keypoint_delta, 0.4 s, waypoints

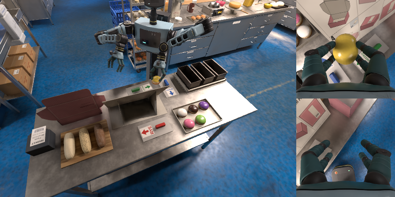R -245 675 840, -30 83 -47, -84 0 54, 72, tips 19 -44 131, 19 44 131, -19 44 131, -19 -44 131. L 79 680 733, -17 83 -54, -95 1 32, 45, tips 19 30 131, 19 -31 131, -19 -30 131, -19 30 131. Base. Camera 863, 2 78 63, 100 -2 0

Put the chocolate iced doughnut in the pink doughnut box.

R502500497501499497495499505t500500500i500500499m500500499r500500499 L442493514494497504482498498t500498500i500501500m500502500r500499500 B500500500
